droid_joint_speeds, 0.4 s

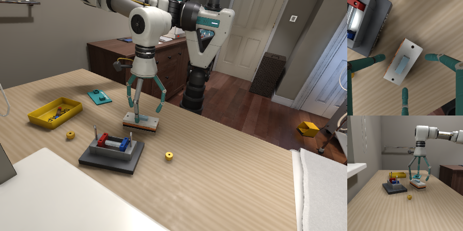R joints 108 36 -102 116 95 -81 -114, 554 -83 852, 0 0 -100, -98 -21 0, 103, tips 0 -58 199, 50 29 200, -50 29 199. Torso joints 256. Base. Camera 1042 172 1214, -80 -22 -55, -35 93 14

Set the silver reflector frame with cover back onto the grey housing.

[-0.13, -0.02, -0.13, -0.01, -0.18, 0.15, 0.03, 0.41, 0.000, 0.000, 0.000, 0.000, 0.000, 0.000, 0.000, 0.000, 0.000, 0.000, 0.000, 0.000, 0.000]
